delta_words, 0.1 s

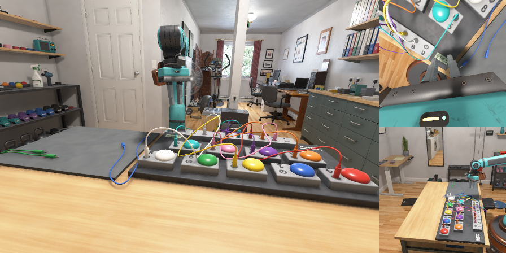R -49 113 688, 10 99 -11, -80 1 -60, 25. Base. Camera 289, 1 29 96, 100 -3 0

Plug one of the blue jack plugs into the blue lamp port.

R left 76 down 5 near 27 tipaway 14 cw 5 tipleft 10 B500500500
